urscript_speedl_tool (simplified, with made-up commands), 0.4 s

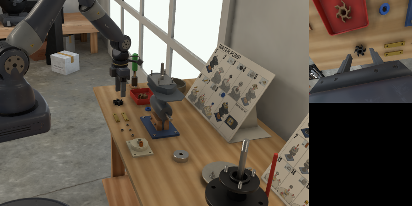R -124 638 1430, 0 100 0, 42 0 -91, 56. Base. Camera 700, 2 43 90, 100 -4 0

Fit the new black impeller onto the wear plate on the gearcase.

speedl(in_tool([-0.021, 0.003, 0.016, 0.00, 0.00, 0.05]), a=5)
rq_move(125)
set_base([0.000, 0.000, 0.000])
